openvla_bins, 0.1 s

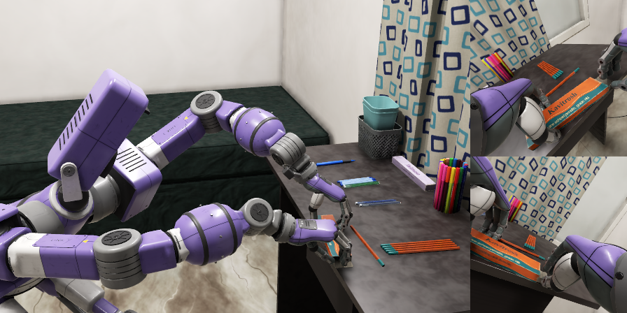R 228 227 1208, 50 77 40, 87 -44 -24, 11, tips 15 34 124, 21 60 125, 4 60 125, -12 60 122. L 239 178 1347, 3 97 23, -99 0 12, 41, tips 16 -17 124, 21 -74 125, 4 -71 125, -12 -68 121. Camera 729, -1 -91 -41

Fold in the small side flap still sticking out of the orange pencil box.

130 128 128 128 128 128 29 128 128 128 128 128 128 128 128 128 128 128 128 128 128 128 128 128 128 69 128 128 128 128 128 128 128 128 128 128 128 128
